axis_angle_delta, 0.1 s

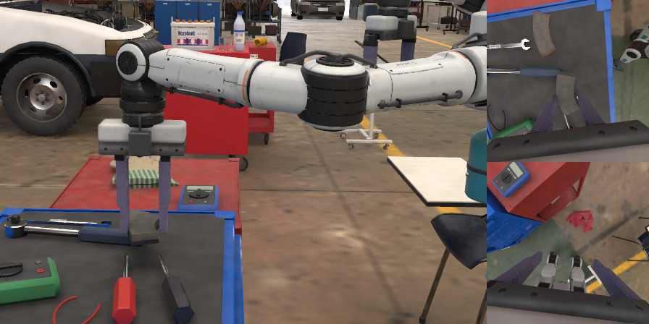R 373 5 1094, 0 0 -100, 0 -100 0, 128. L 408 633 946, 0 1 -100, -71 -71 0, 49. Camera -395 1247 1319, 67 -70 -26, -72 -70 2

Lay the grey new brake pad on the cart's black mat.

right position: 0.0 0.0 0.0; rotation: 0.65 -0.74 0.17 0.1
left position: 0.1 -5.2 0.1; rotation: -0.98 -0.16 -0.09 0.6; gripper: 3.9
